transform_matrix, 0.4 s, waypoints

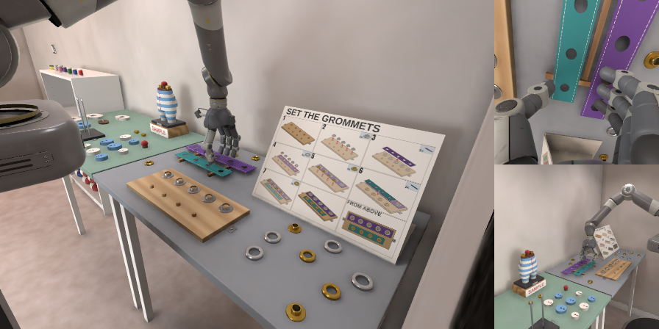R 610 200 69, 0 0 -100, 95 30 0, 69, tips 0 -48 176, 30 45 178, 0 44 178, -30 44 178. Camera 108 -553 435, 59 70 -41, 77 -64 1
matrix: -0.301 0.954 -0.002 0.610 0.954 0.301 0.002 0.200 0.003 -0.001 -1.000 0.069; gripper: 0.069; thumb: 0.000 -0.048 0.176; index: 0.030 0.045 0.178; middle: 0.000 0.044 0.178; ring: -0.030 0.044 0.178

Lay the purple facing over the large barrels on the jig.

matrix: -0.138 0.990 -0.001 0.664 0.990 0.138 -0.001 0.290 -0.001 -0.001 -1.000 0.055; thumb: 0.000 -0.047 0.176; middle: 0.000 0.045 0.178; ring: -0.030 0.045 0.178
